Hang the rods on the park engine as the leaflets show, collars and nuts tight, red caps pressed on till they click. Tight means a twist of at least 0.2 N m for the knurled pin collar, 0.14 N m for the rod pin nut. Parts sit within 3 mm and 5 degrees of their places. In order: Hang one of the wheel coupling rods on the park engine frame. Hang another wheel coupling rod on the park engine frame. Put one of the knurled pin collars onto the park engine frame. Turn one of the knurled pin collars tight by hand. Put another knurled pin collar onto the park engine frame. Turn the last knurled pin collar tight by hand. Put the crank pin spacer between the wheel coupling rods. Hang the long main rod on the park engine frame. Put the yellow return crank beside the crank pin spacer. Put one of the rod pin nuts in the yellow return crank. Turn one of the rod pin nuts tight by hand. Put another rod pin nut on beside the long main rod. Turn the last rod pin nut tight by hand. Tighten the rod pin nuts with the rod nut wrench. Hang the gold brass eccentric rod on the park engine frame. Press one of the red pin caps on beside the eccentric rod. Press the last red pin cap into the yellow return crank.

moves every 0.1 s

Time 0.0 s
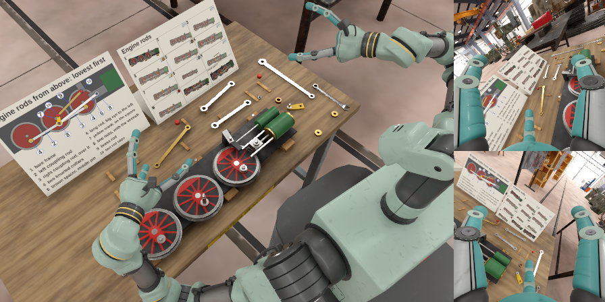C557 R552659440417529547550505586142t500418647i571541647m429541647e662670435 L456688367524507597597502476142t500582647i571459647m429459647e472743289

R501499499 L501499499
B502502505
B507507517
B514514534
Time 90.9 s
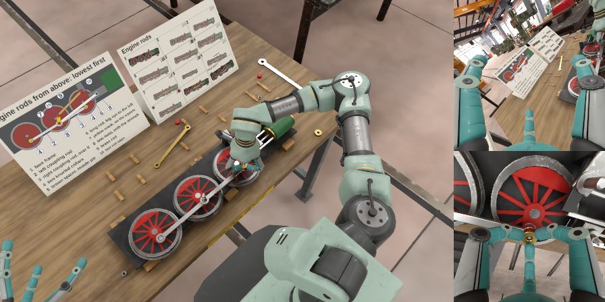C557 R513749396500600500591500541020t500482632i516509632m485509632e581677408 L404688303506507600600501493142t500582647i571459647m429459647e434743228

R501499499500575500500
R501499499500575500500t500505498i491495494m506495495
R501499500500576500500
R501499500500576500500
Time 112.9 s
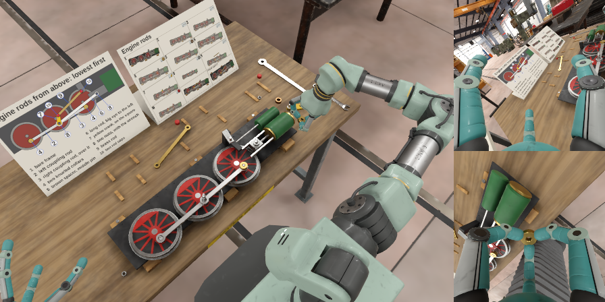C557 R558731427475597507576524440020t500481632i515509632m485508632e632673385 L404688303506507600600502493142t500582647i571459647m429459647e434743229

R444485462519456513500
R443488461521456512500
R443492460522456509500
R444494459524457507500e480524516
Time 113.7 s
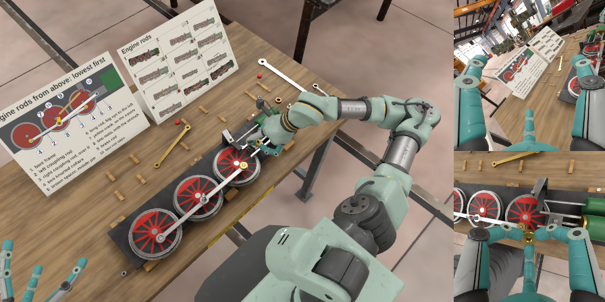C557 R520727401449585513580541545020t500481632i515509632m485508632e620686393 L404688303506507600600502493142t500582647i571459647m429459647e434743229

R444502456525459495500i492494495m508496496
R445503455525459493500
R446505454523459490500
R447506453522458488500
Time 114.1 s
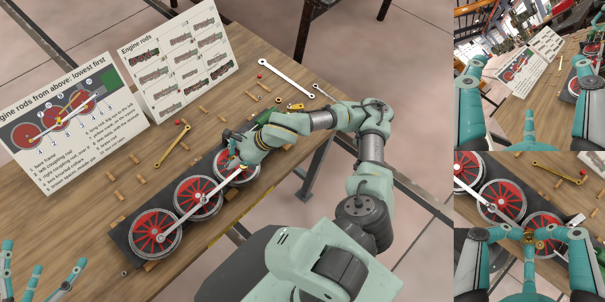C557 R502728387449585513550518585020t500481632i516508632m485508632e596695403 L404688303506507600600501493142t500582647i571459647m429459647e434743229

R447507453521458486500t500504498i494496497m505498498
R448508453519458484500
R449510453517457482500i494496496
R450511452515457481500t500504497i493496495m506497496
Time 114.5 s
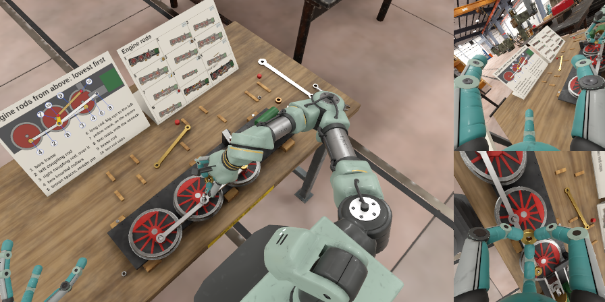C557 R484732372459591510506492600020t500481632i516508633m485509633e564692407 L403688303506507600600501493142t500582647i571459647m429459647e434743229

R450512452512457480500t500505497i492495495m507496496
R451513452509456480500t500506497i491495494m508495495
R452515452507456480500e414483468
R453518452504456480500e419487461
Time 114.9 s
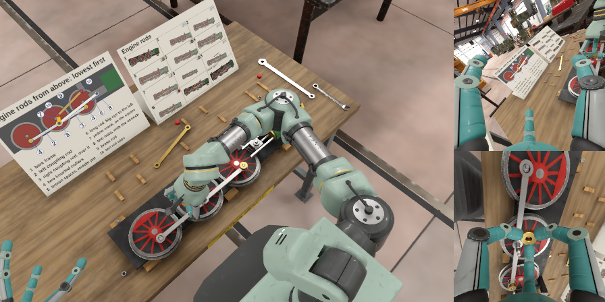C557 R468737356477597505455485588020t500481632i516508632m485508632e533685400 L403688303506507600600501493142t500582647i571459647m429459647e434743228

R455521452502456481500e425492456
R458523455500458483500e433496453
R467523463499466488500
R477521473499476493500
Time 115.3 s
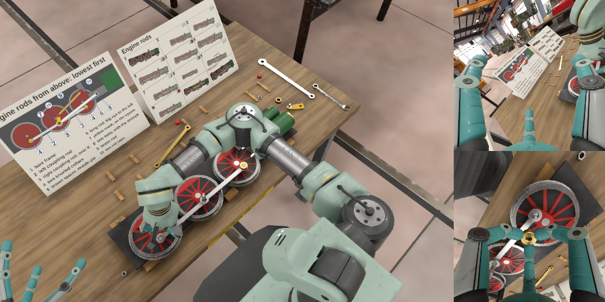C557 R454744341497600501418497558020t500481632i516508632m485508632e510683386 L403688303506507600600501493142t500582647i571459647m429459647e434743229

R488515485499486497500
hold
hold
hold
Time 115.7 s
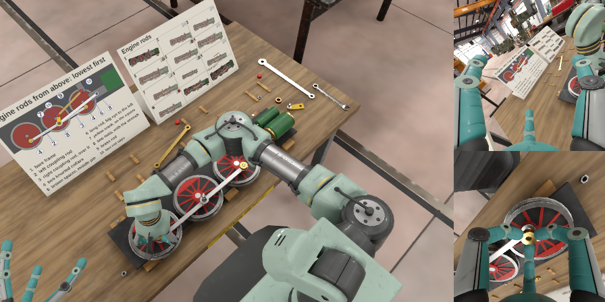C557 R451749338500600500412500547020t500481632i516508632m485508632e506684382 L403688303506507600600501493142t500582647i571459647m429459647e434743229

hold
hold
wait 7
R502499501
R503499501
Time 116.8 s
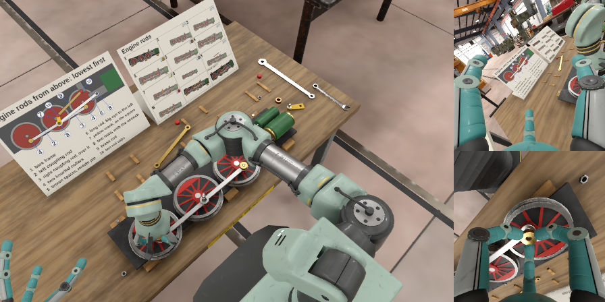C557 R451749338500600500412500547020t500481632i516508632m485508632e506684382 L403688303506507600600501493142t500582647i571459647m429459647e434743229

hold
hold
hold
R501498500500500499500
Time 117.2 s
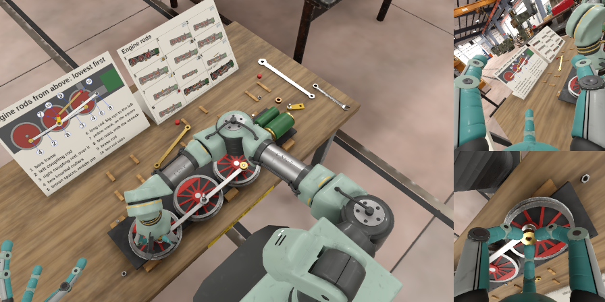C557 R451749338500600500412500547020t500481632i516508632m485508632e507684382 L403688303506507600600501493142t500582647i571459647m429459647e434743229

R502499500
hold
R502501500501500500500
R502502500
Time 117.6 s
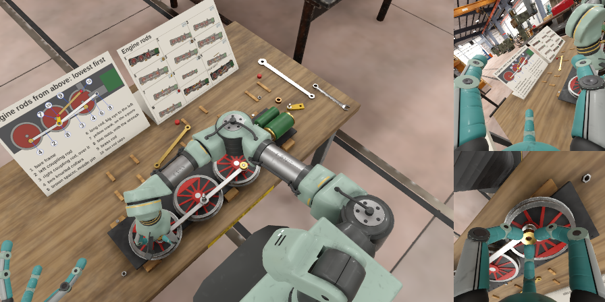C557 R451749338500600500412500547020t500481632i516508632m485508632e506684382 L403688303506507600600501493142t500582647i571459647m429459647e434743229

R502504500
R502504500
R501505500
R501504500
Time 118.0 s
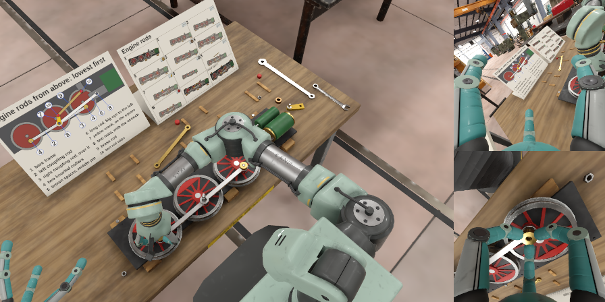C557 R451751338500600500412500547020t500481632i516508632m485508632e506685381 L403688303506507600600501493142t500582647i571459647m429459647e434743229

Rt500505497i493495496m506496497
R502501500t500504497i494496496m505497497
hold
Rt500505497i493495495m507496496
Rt500506497i492495495m508495495
hold
R502500500500506500500
R502499500500517500500
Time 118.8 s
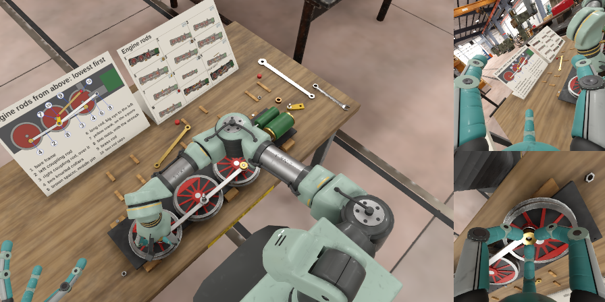C557 R451751338500600500412500548020t500481631i516508632m485508632e506685381 L403688303506507600600501493142t500582647i571459647m429459647e434743229

R502499500500534500500e502513499
R503499500500550500500
R503499500500562500500
R503499500500569500500t500505497m506496496e503522497
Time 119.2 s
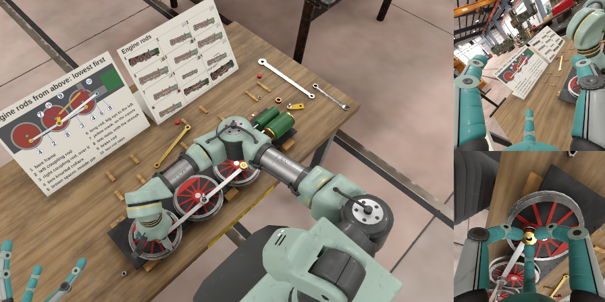C557 R452751338501600500444500583020t500481632i516508632m486508632e507690381 L403688303506507600600501493142t500582647i571459647m429459647e434743229

R503499500500571501500
R502499500500572501500t500506497m507495496
R502499500500572500500e501513497
R502499499500572500500i491496495e499503498
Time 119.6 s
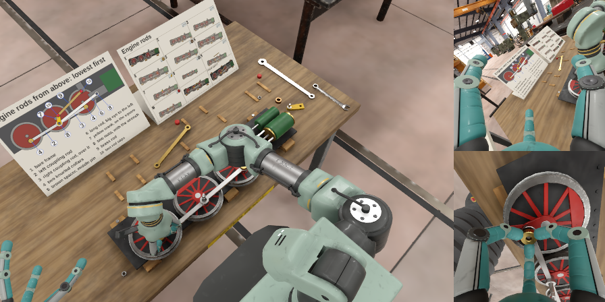C557 R452751338500600499521501598020t500480632i516508632m486508632e508696380 L403688303506507600600501493142t500582647i571459647m429459647e434743229

R502499499500572500500e499500499
R502499499500571500500e499500499
R502499499500571500500e499501499
R502499500500572500500e499501499
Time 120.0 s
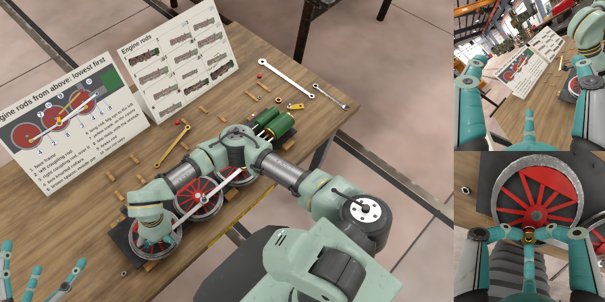C557 R452751338500600499585500553020t500480632i516508632m485508632e508696380 L403688303506507600600501493142t500582647i571459647m429459647e434743229

R501499500500572500500e499502498
R501499500500572500500e499502498
R501500500500572500500e499502498
R501500500500572500500e498498499
